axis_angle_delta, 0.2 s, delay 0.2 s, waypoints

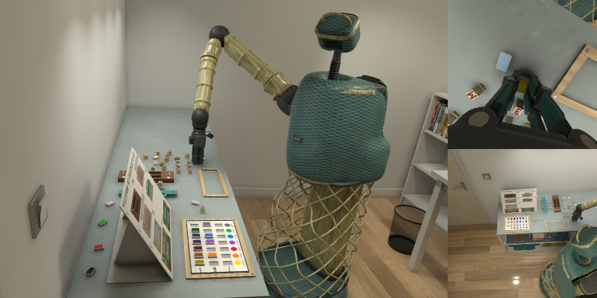R 512 -373 24, 0 0 -100, 22 98 0, 18. Base. Camera 1333 1163 799, -50 -78 -37, -86 50 9

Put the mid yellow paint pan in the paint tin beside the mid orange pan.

position: 0.0 0.1 0.6; gripper: 0.0
base: 0.0 0.0 0.0
